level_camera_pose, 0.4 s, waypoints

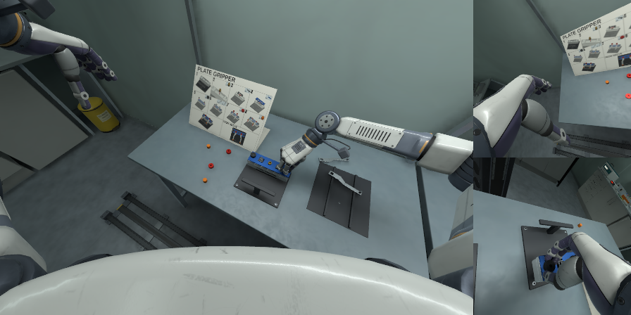R 207 545 327, 1 100 0, -92 1 -40, 17, tips 14 29 124, 24 60 126, 6 61 125, -9 40 60, -21 40 54. L -332 214 354, 0 100 0, -1 0 -100, 96, tips 15 12 123, 21 -106 124, 4 -106 125, -13 -107 122, -28 -104 102. Camera 627, 0 82 58, 100 0 0
R552636332501600500408501460017t500500500i500500500m500500500r500500500l500500500 L417553339500600500499500400096t500500500i500500500m500500500r500500500l500500500

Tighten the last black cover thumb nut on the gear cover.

R552636332500600500406500534002t502515496i498492497m500495498r499502496l500502497 L417554339
